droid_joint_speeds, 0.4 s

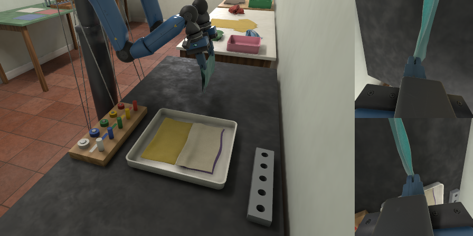R joints -11 11 116 -4 -108 -80, 531 -142 180, 33 0 -94, 94 -1 33, 3. L joints -25 16 109 -8 -107 -70, 533 41 180, 33 -1 -94, -94 1 -33, 3. Torso joints 714. Base. Camera 712 -1115 594, -24 78 -58, 95 30 0

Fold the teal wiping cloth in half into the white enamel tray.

[0.38, 0.01, 0.00, 0.13, -0.04, -0.30, 0.94, -0.28, 0.19, -0.28, -0.07, 0.03, 0.26, 0.94, 0.000, 0.000, 0.000, 0.000]
